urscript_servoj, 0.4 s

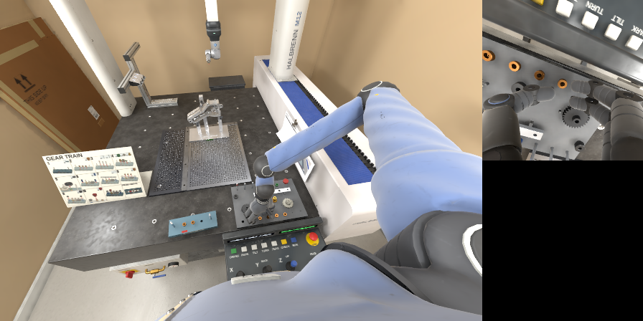R joints 82 43 -126 128 -59 -29 67, 451 -218 26, 0 1 -100, -20 98 1, 24, tips 0 -24 158, 15 22 160, -15 22 160. Torso joints 922. Base. Camera 132 -29 873, 63 -18 -75, -28 -96 0
servoj([1.4337, 0.7536, -2.1969, 2.2420, -1.0228, -0.5122, 1.1763])
rq_move(215)
set_thumb([0.000, -0.024, 0.158])
set_index([0.015, 0.022, 0.160])
set_middle([-0.015, 0.022, 0.160])
set_torso([0.922])
set_base([0.000, 0.000, 0.0000])

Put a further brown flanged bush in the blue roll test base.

servoj([1.4137, 0.7501, -2.1973, 2.2231, -1.0093, -0.5220, 1.1592])
set_base([0.000, 0.000, 0.0001])
